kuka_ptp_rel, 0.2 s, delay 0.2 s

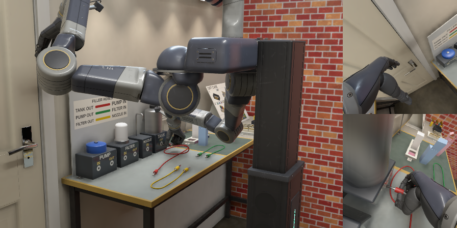R joints 50 46 -48 60 6 -74 89, 579 -505 27, 31 14 -94, 1 -99 -14, 3, tips 17 34 105, 18 59 108, 6 45 64, -10 43 56, -22 42 51. L joints 38 104 -43 82 70 -111 37, 520 204 478, 0 0 -100, -100 0 0, 96, tips 15 12 123, 21 -106 124, 4 -106 125, -13 -107 122, -28 -104 102. Torso joints 629. Base. Camera -430 1026 534, 54 -82 -18, -84 -55 1

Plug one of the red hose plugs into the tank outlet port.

R: PTP_REL {A1 2.94, A2 -3.23, A3 -0.53, A4 4.17, A5 -1.44, A6 2.66, A7 1.97}
R: GRIP(0.0)
R: SET_thumb({thumb_x 0.0, thumb_y 1.1, thumb_z -0.6})
L: PTP_REL {A1 0.08, A2 -0.07, A3 0.05, A4 0.20, A5 0.02, A6 -0.04, A7 0.08}
